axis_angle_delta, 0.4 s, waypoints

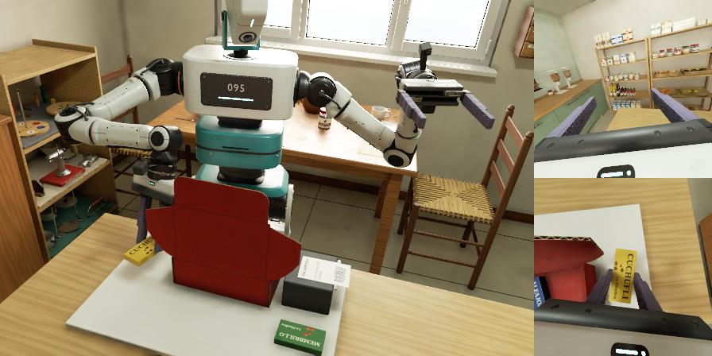R 499 -151 84, 33 -11 -94, -43 -90 -4, 48. L 462 494 443, 98 14 -10, 14 -99 -3, 128. Base. Camera 1290 176 733, -87 -6 -49, -9 99 5

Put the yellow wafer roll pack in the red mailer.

right position: -4.6 5.8 5.0; rotation: -0.01 0.02 1.00 5.7; gripper: 3.9
left position: 5.3 -0.2 -6.3; rotation: -0.07 0.84 -0.54 13.9
base: 0.0 0.0 0.0
